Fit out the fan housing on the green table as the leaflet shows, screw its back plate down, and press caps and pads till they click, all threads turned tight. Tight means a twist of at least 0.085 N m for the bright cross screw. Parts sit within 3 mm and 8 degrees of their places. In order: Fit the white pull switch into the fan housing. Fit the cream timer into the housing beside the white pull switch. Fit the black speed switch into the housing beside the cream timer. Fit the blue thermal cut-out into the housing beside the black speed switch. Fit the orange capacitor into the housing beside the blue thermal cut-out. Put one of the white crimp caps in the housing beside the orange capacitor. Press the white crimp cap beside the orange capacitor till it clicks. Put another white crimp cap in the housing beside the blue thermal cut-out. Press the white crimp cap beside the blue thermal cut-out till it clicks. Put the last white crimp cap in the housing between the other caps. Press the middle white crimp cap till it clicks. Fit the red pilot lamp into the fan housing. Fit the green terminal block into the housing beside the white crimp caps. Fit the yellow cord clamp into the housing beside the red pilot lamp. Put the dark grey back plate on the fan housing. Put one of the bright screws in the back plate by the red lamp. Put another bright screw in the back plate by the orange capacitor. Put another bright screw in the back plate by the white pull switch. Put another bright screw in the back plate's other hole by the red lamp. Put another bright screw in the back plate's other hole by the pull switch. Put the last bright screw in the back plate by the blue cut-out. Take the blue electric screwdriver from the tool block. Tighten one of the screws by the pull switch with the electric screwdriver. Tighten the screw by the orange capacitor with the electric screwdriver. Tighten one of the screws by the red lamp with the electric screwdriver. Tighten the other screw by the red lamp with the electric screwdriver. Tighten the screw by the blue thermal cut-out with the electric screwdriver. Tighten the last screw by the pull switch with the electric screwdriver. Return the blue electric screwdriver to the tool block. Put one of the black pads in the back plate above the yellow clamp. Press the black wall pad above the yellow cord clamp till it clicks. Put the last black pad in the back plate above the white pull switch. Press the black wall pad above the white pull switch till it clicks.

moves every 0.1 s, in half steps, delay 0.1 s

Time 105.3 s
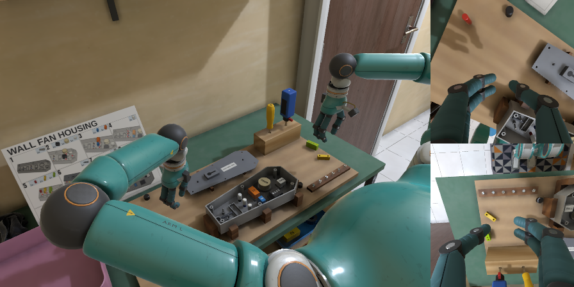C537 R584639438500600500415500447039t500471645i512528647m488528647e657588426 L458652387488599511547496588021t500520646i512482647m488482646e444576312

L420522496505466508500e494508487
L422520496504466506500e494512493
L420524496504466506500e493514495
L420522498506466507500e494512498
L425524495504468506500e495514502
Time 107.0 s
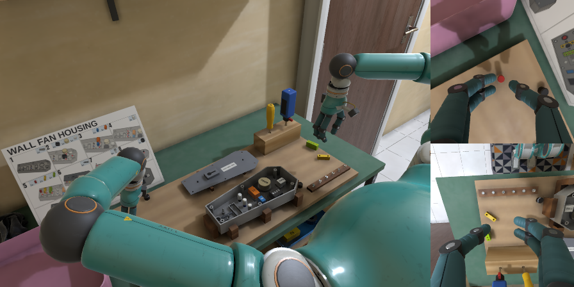C537 R584639438500600500415500447039t500471645i512528647m488528647e657587426 L422665385473596507498492600021t500520646i512482647m488482646e441583311

L500514500
hold
L500500500
hold
Lt500496500i500504500m500504500
Lt500495500i500505500
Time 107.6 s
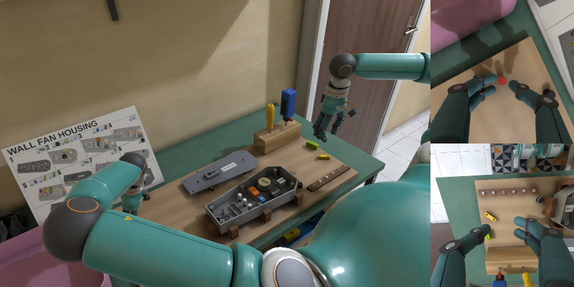C537 R584639438500600500415500447039t500471645i512528647m488528647e657587426 L421670385473596507499492600021t500520646i512482647m488482646e441585312

Lt500495500i500505500m500504500
Lt500496500i500504500m500504500
Lt500497499i500503499
Lt500498500i500502500
Lt500497499i500502499
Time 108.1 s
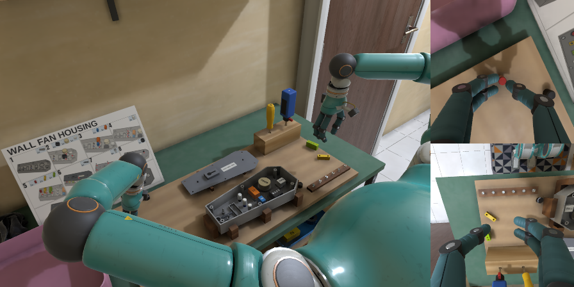C537 R584639438500600500415500447039t500471645i512528647m488528647e657587426 L421670385473596507499492600010t500514645i512487647m488487646e441585312

Lt500494498i500505499m500503499
Lt500492497i500507498m500505498
Lt500494497m500504498
Lt500495498
Lt500497499i500506498
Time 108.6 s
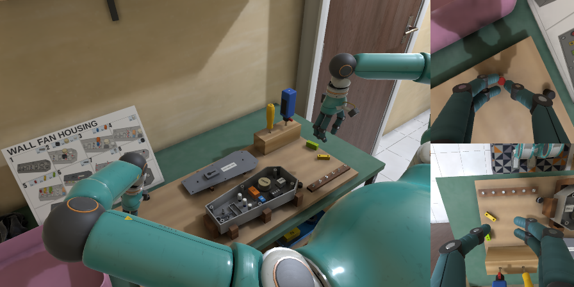C537 R584639438500600500415500447039t500471645i512528647m488528647e657587426 L421670385473596507499492600005t500511645i512487647m488491645e441585312

Lt500498500m500499501
L503498499
L507488498500496500500i500505498
L515478499502490501500t500498499m500499500
L532472499504482501500t500499499i500504498m500499500
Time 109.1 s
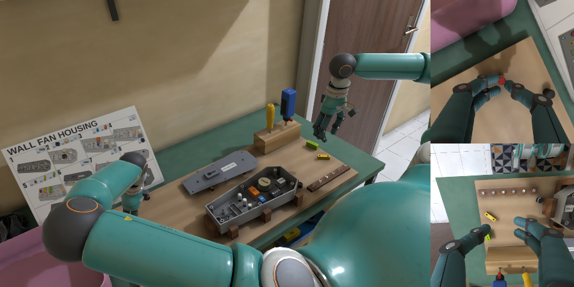C537 R584639438500600500415500447039t500471645i512528647m488528647e657587426 L422669385473596507498492600006t500512645i512487647m488491645e441584312

L550470497504472501500t500499500i500503499m500498501
L563470496504468501500t500499500
L565470497504466500500t500497499i500504499
L565470497506464500500t500497499e514474514
L564470494506464502500t500498499e517470517
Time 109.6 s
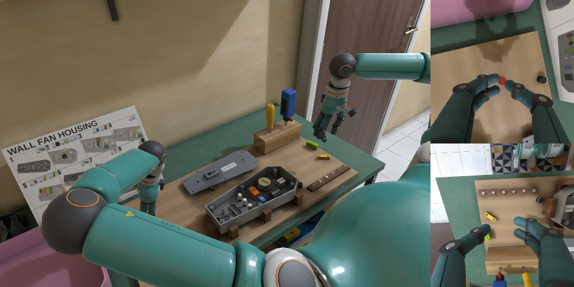C537 R584639438500600500415500447039t500471645i512528647m488528647e657587426 L436660384470595504472488595008t500513646i512487647m488489646e443579312

L564470494504464501500i500503499
L565472497504464500500t500499500
L565478497504464500500
L563482496504464501500
L565486497503464503500i500502499
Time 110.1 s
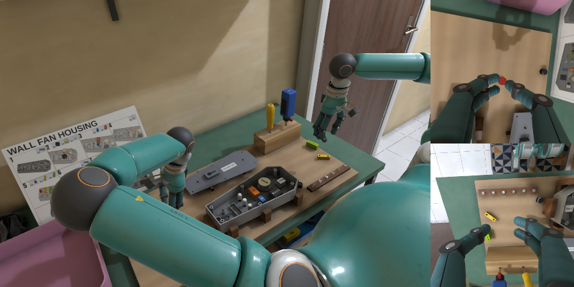C537 R584639438500600500415500447039t500471645i512528647m488528647e657587426 L454653383469595498442483580008t500513646i512488647m488489646e447573318

L566490495503464503500m500499500
L566494495504464501500e528480538
L563496496504464501500e530480539
L563498496501464503500e532480540
L565498497501464503500
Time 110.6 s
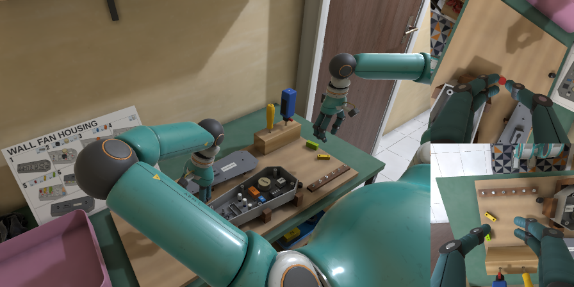C537 R584639438500600500415500447039t500471645i512528647m488528647e657587426 L472650381468594491419478555008t500513646i512487647m488488646e454567328

L565498497504464501500
L562500495504466501500
L547514494504474501500
L531526497502482501500
L515536499500490500500
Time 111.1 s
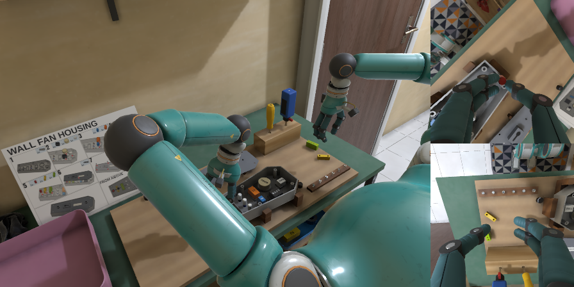C537 R584639438500600500415500447039t500471645i512528647m488528647e657588426 L487650380470594484408475529008t500513646i512487647m488488646e463564338

L504536501
L500524500
hold
hold
hold
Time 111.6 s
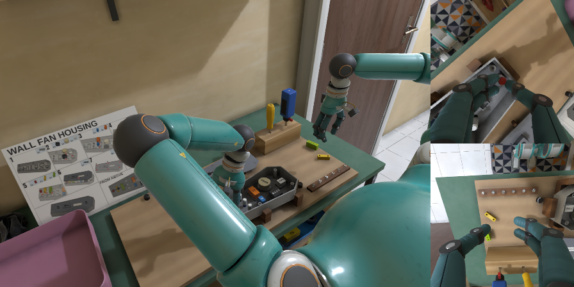C537 R584639438500600500415500447039t500471645i512528647m488528647e657588426 L490658380470594483406474523008t500513646i512487647m488488646e463567342

hold
L499502502504500501500
L499506502505502504500
L500508500
L500508500
L498508499
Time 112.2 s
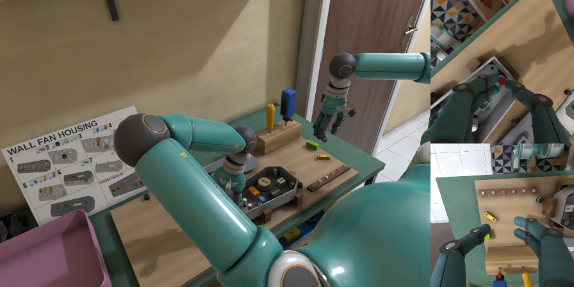C537 R584639438500600500415500447039t500471645i512528647m488528647e657588426 L490659380468594485407472523008t500513646i512487647m488488646e464567342

L500510500
L500508500
L500508500
L500506500
L500506500
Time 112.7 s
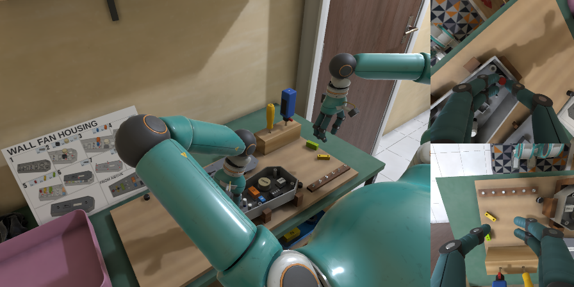C537 R584639438500600500415500447039t500471645i512528647m488528647e657588426 L490661380469594485407472523008t500513646i512487647m488488646e464568343

hold
hold
hold
L500500500t500499500i500501500
Lt500499500i500501500
Lt500502500i500498500m500498500
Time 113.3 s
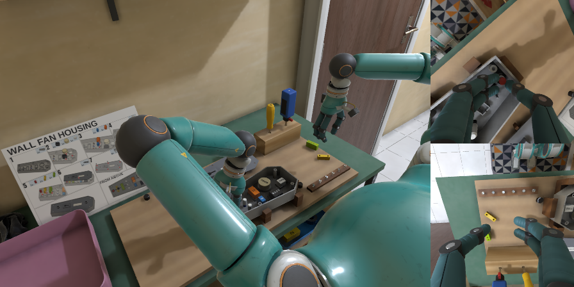C537 R584639438500600500415500447039t500471645i512528647m488528647e657588426 L490662380469594485407472523009t500513646i512487647m488488646e464568344

Lt500503500i500497500m500497500
Lt500504500i500497500
Li500498500
Lt500504500
Lm500498500
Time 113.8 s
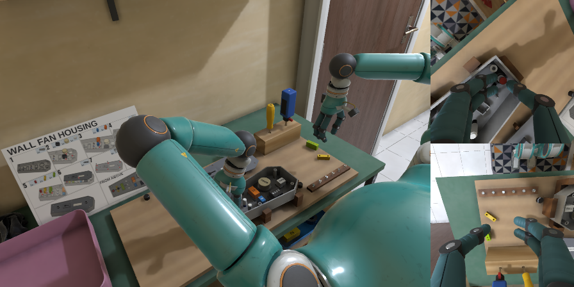C537 R584639438500600500415500447039t500471645i512528647m488528647e657588426 L490662380469594485407472523014t500516646i512484647m488486646e464568344

hold
Lt500503500m500499500
L500496500
L500488500
L498480499t500502501
L498476499
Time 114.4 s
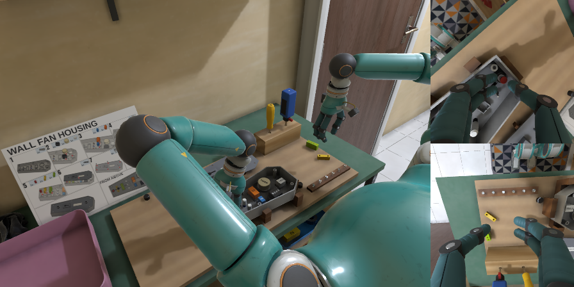C537 R584639438500600500415500447039t500471645i512528647m488528647e657588426 L490661380469594485407472524017t500518645i512484647m488485646e464568343

L500480500e504486491
Lt500500501e505490498
Lt500498500
hold
Lt500498499
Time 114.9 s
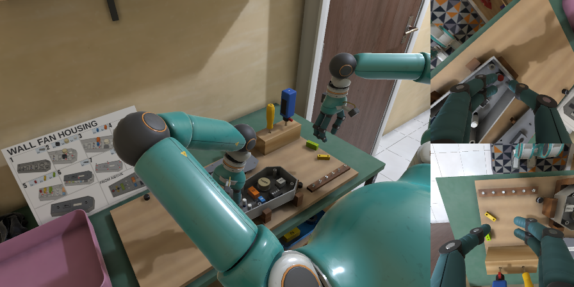C537 R584639438500600500415500447039t500471645i512528647m488528647e657587426 L490657380469594485407472523018t500519646i512484647m488485646e464565341

R500506506500498500500t500505500i500495500m500495500 L498494499
R501514520500496500500 L495480496501504498500
R502528539500492500500i500495500m500495500 L486474491500512496500
R502542558499488502500i500498499 L471476481501520492500
R502556569499484502500t500510497i500492498m500492498 L460476474502528490500
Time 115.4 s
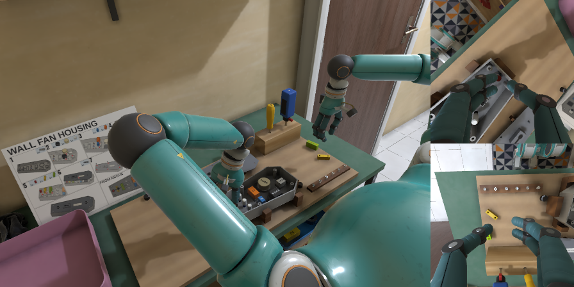C537 R584643443500600500417500444031t500476645i512523647m488524647e657589426 L489654379469594487407474527016t500517646i512484647m488485646e462564338

R503564572499484502500t500503499i500497499m500497499 L457476471502534488500
R506568570499484502500t500509497i500493498m500493498 L457478471500534487500e449524419
R503566565501486503500t500496502i500502501m500502501 L457478471500534489500e453532420
R502558552502490501500 L456480471500534489500e464526418
R501544532502494501500t500495502 L455480472500534489500
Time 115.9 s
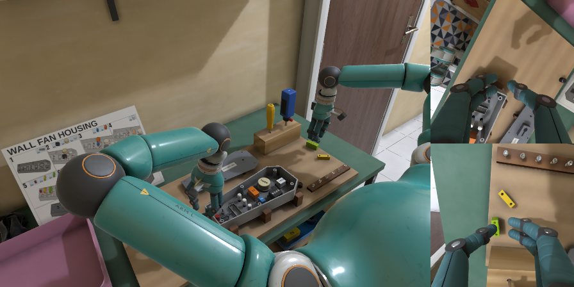C537 R585660462498600498426497433017t500483643i512517645m488518645e653595430 L477647372477597496417483554016t500517646i512484647m488485646e449569316

R501528513 L457480473500534489500
R500510504502498501500 L457482473499534491500
L456486471499534491500
R500500500500500500500 L456488471497534490500
L457490473495534490500
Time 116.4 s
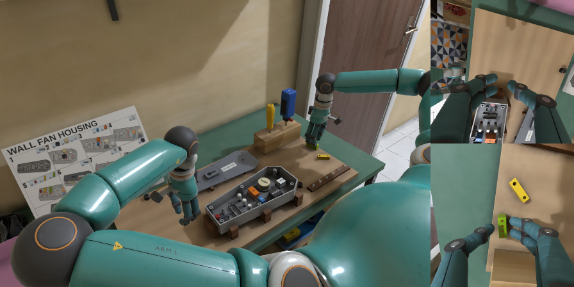C537 R586666466498600498428498430025t500478645i512521646m488521646e651597432 L465642364487599502438490578016t500517646i512484647m488485646e443576295

L456490475497534490500
L456490475497534490500
L459490474496532492500
L465492478496528492500
L473494486498520495500
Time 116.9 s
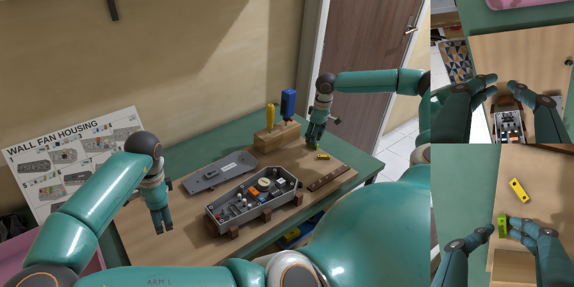C537 R586666466498600498428497430025t500478645i512521646m488521646e651597432 L454640357497600501464498593016t500517646i512484647m488485646e442582283

L484496492499512497500
hold
hold
hold
R500506500
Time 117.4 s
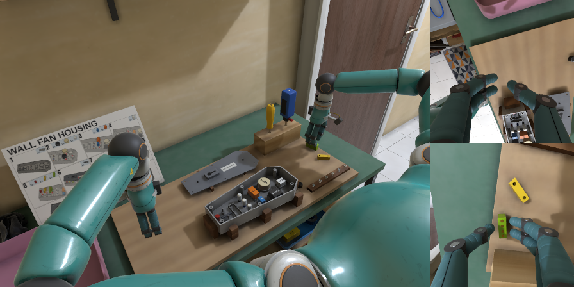C537 R586666466498600498428497430025t500478645i512521646m488521646e651597432 L450639354500600500474500597016t500517646i512484647m488485646e442584280

R500514500
R501518498
R500516500
R500510500
hold
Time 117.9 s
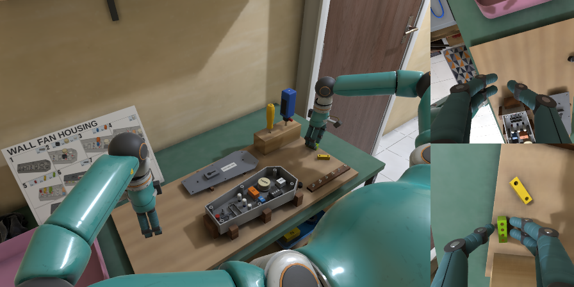C537 R586670466498600498428497430025t500478645i512521646m488521646e651598432 L450639354500600500474500597016t500517646i512484647m488485646e442583280

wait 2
Rt500505500i500496500m500495500
hold
Rt500505500i500495500
Rt500504500i500495500m500496500
Rt500503499i500498499m500498499
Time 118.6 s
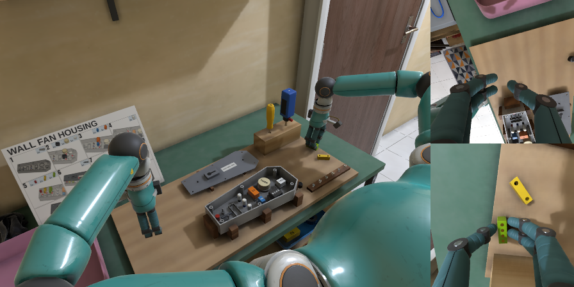C537 R586670466498600498428497430016t500483645i512517646m488516646e651599432 L450639354500600500474500597016t500517646i512484647m488485646e442583280

Rt500510496i500493497m500492497
Rt500516493i500489495m500488495
Ri500489496
Ri500489496m500488496
hold
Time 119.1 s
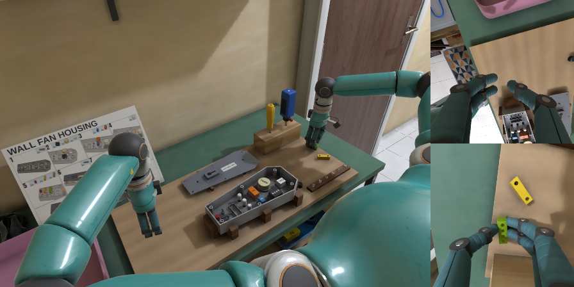C537 R586670466498600498428497430011t500486644i512514645m488514646e651599432 L450639354500600500474500597016t500517646i512484647m488485646e442583280

hold
R494488493t500513494m500489496
R484476485500502500500i500490497e494484500
R466468466t500512495m500490496
R447466448501504498500
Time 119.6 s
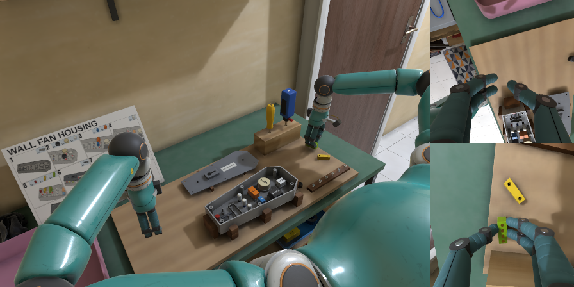C537 R583667464498600498428497431011t500486644i512514646m488514646e651597432 L450639354500600500474500597016t500517646i512484647m488485646e442583280

R437466436501504498500i500491497
R432464432500504500500
R432464432500506500500t500511496m500491497
R431462434500506500500i500492497e448484515
R432462432500504500500t500510496e439482514
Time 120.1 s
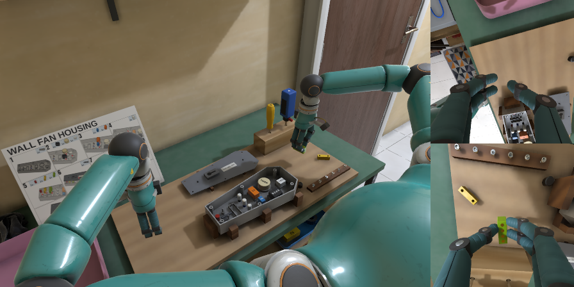C537 R565657446499600500425499434011t500486645i512514646m488514646e641594436 L450639354500600500474500597016t500517646i512484647m488485646e442583280

R432464432499504497500e434478511
R432466432499506497500i500493497m500492497
R432470432500506500500t500509496
R430480431500504500500
R429490428500504500500i500493498
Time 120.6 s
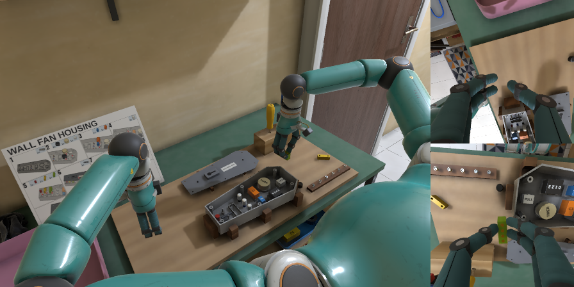C537 R548648429500600500422500438011t500486645i512514646m488514646e622589439 L450639354500600500474500597016t500517646i512484647m488485646e442583280

R427498428500506500500e413486493
R427506428500506500500
R429508426500506500500
R429510428500506500500
R427510428500504500500
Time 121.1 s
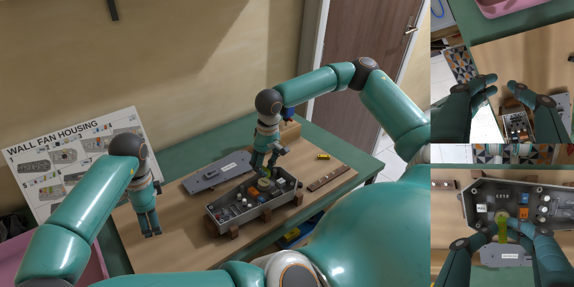C537 R526648407501600500418501442011t500486645i512514646m488514646e597587436 L450639354499600500474500597016t500517646i512484647m488485646e442583280

R427510428500504500500e411498464
R429510428500506500500e415494458
R434514430500506500500
R448524446
R467532468501502503500
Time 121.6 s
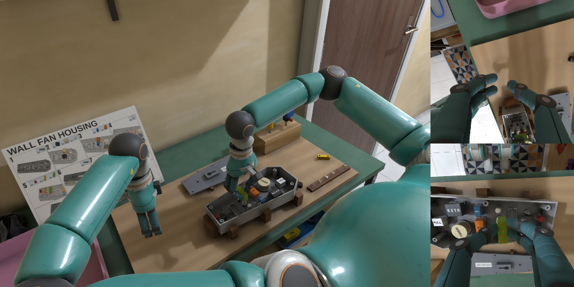C537 R507652388502600501416502446011t500486645i512514646m488514646e572587426 L450639354500600500474500597016t500517646i512484647m488485646e442583280

R484538485
R495536496
R500522500
hold
R502500501
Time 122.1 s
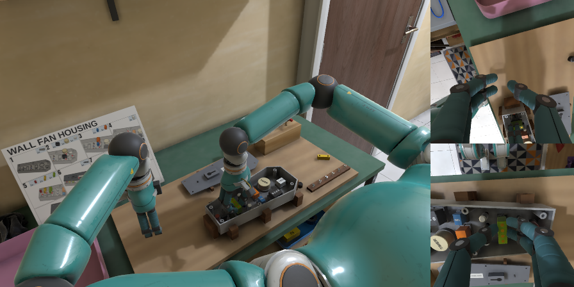C537 R504660385501600501415501447011t500486645i512514646m488514646e566592423 L450639354500600500474500597016t500517646i512484647m488485646e442583280

hold
R500500500
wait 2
R498500499498500499500
R497502501496498500500
R497504501
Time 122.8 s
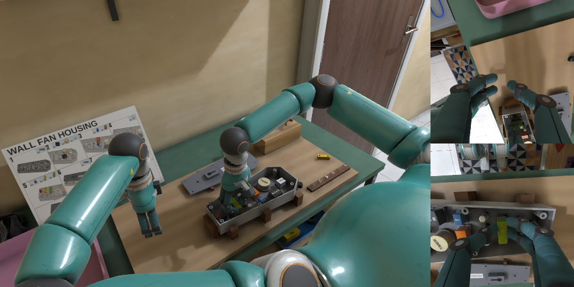C537 R504660385501600500415501447011t500486645i512514646m488514646e567592423 L450639354500600500474500597016t500517646i512484647m488485646e442583280

R499506502
R500508500
R501510498
R501512498
R500510500
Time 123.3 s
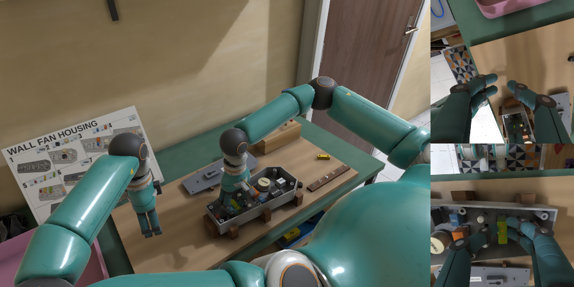C537 R504662385500600499416500446011t500486645i512514646m488514646e567594424 L450639354500600500474500597016t500517646i512484647m488485646e442583280

R500506500
hold
hold
hold
Rt500504499i500496499m500496499
Rt500499500i500499500m500499500
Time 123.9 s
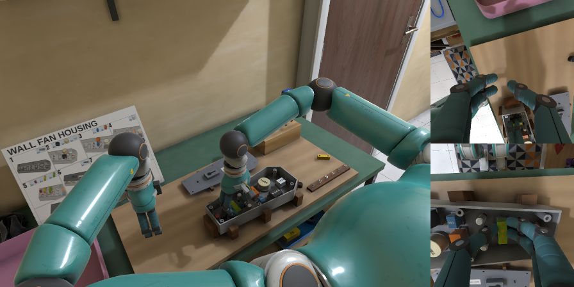C537 R504663385500600499416500446011t500486645i512514646m488514646e567595424 L450639354500600500474500597016t500517646i512484647m488485646e442583280

Rt500498500i500502500m500502500
Rt500498500i500502500m500502500
Ri500502500
Rm500501500
Rm500501500
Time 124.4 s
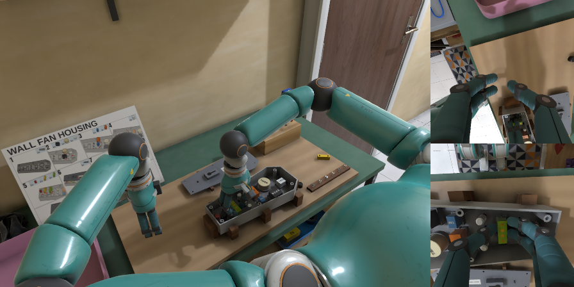C537 R504663385501600499416500446016t500483645i512516646m488516646e567595424 L450639354500600500474500597016t500517646i512484647m488485646e442583280

Rt500499500i500501500m500501500
R500496500m500501500
R500490500t500498500m500501500
R500482500
R500478500
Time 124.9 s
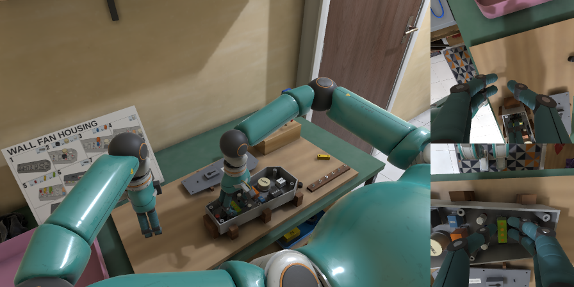C537 R504662385500600499416500446018t500482645i512517646m488517646e567594424 L450639354500600500474500597016t500517646i512484647m488485646e442583280

R500482500e500484496
hold
hold
hold
hold
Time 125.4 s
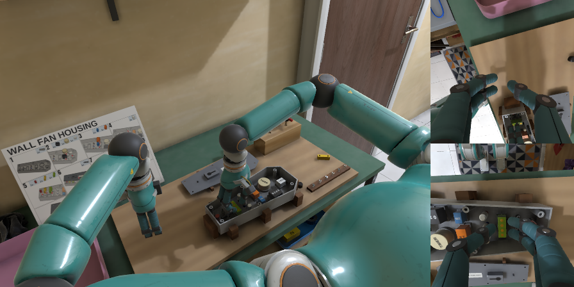C537 R504658385500600499416500446020t500481645i512517647m488517646e567592423 L450639354500600500474500597016t500517646i512484647m488485646e442583280

R505488504500498500500t500499500i500502500m500502500
R515478510500496500500
R538480529500490500500
R562490547500482500500t500499500
R575494556500480500500e580494543
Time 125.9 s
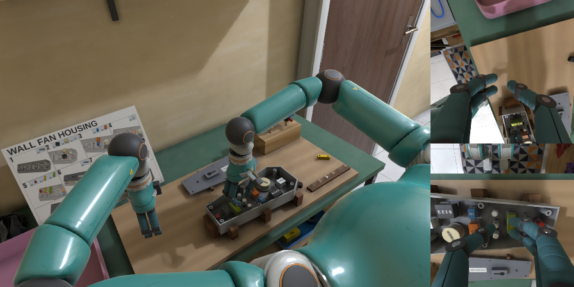C537 R510655390500600499419500441022t500480645i512519647m488519646e572590426 L450639354500600500474500597016t500517646i512484647m488485646e442583280

R578492559500478500500
R580492560498476499500
R578494559498478499500
R579494562500478500500
R580494560500478500500e601500516
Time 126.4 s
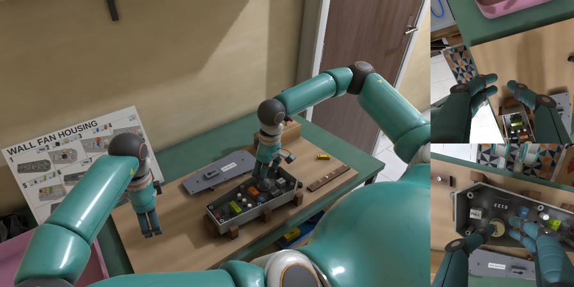C537 R531653406500600499433499426023t500479645i512519647m488519646e596590437 L450639354500600500474500597016t500517646i512484647m488485646e442583280

R580498560500478500500e600496507
R578502559500476500500
R578508559500476500500
R577514561500478500500
R577518561500478500500
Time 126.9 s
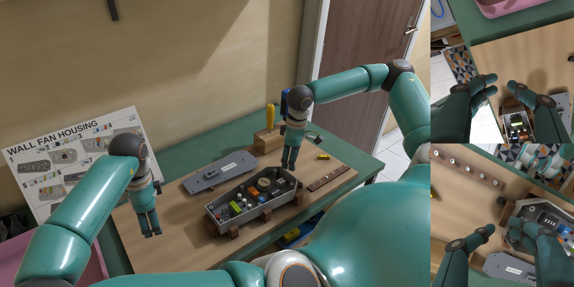C537 R551653421499600498450498414023t500479645i512519647m488519646e624592439 L450639354500600500474500597016t500517646i512484647m488485646e442583280

R578520559500478500500
R578520559500478500500e576502475
R577520561500478500500
R576520560500478500500
R574522558500478500500
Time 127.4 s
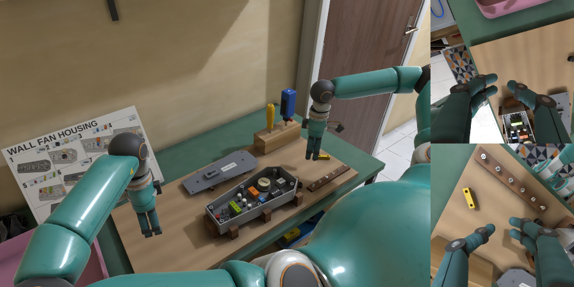C537 R575659439499600497470497405023t500479645i512519647m488519646e647594433 L450639354500600500474500597016t500517646i512484647m488485646e442583280

R570522554500478500500
R560524546501482498500
R535530526503490499500
R512532509
R502522501500500500500
